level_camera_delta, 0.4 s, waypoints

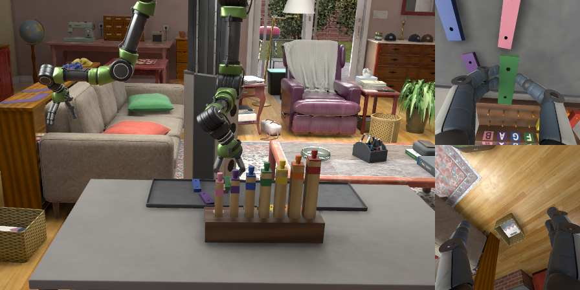R -731 608 2234, 0 100 0, -53 0 -85, 126, tips 0 -75 146, 12 74 147, -12 74 147. L 59 644 1606, 0 100 0, 100 0 2, 22, tips 0 20 144, 12 -20 146, -12 -19 146. Base. Camera 722, 1 31 95, 100 -3 0

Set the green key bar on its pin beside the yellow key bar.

R500500500500500500500 L576497378499499499486t500484494i500514495m500515495 B500500500
